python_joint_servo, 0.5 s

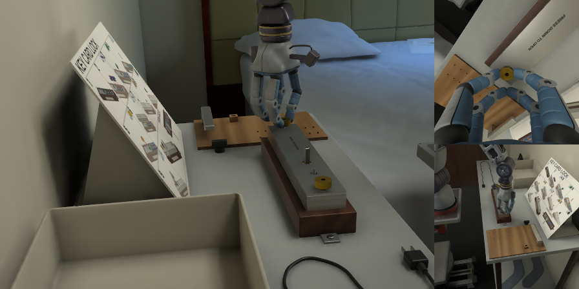R joints 25 16 129 1 35 -71, 671 -171 882, 0 1 -100, 70 71 1, 17, tips 18 -16 147, 18 17 147, -18 6 143, -18 -6 143. Torso joints 341. Camera 855 799 1205, -6 -93 -36, -99 9 -5
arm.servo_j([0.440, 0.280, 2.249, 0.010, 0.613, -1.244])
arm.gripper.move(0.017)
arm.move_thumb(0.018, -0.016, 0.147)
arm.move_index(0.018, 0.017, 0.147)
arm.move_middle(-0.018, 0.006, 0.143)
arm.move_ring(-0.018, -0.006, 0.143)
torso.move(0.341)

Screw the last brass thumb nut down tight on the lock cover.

arm.servo_j([0.470, 0.246, 2.304, 0.009, 0.580, -0.112])
arm.gripper.move(0.003)
arm.move_thumb(0.018, -0.005, 0.143)
arm.move_index(0.018, 0.000, 0.140)
arm.move_middle(-0.018, 0.002, 0.141)
arm.move_ring(-0.018, -0.002, 0.141)
